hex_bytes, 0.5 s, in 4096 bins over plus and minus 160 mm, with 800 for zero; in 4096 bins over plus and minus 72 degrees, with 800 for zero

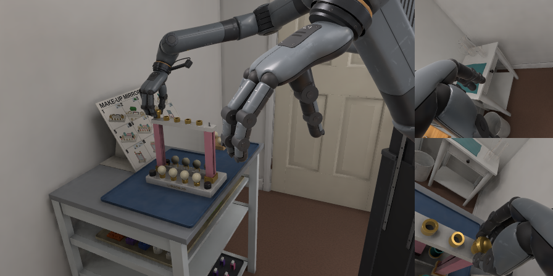R -185 312 1002, 1 100 1, -60 1 -80, 16, tips 16 31 123, 25 65 125, 6 61 123, -13 40 59. L 80 146 356, 0 100 0, 96 0 28, 96, tips 17 13 122, 29 -106 123, 6 -107 125, -18 -107 121. Camera 1346, -2 38 92, 100 4 0

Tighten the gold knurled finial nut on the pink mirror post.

8168197FF7FD812CAFFB88047C381D80181180980081681180080D7EE7FA8038008008007FE000800800800800800800800800800800800800
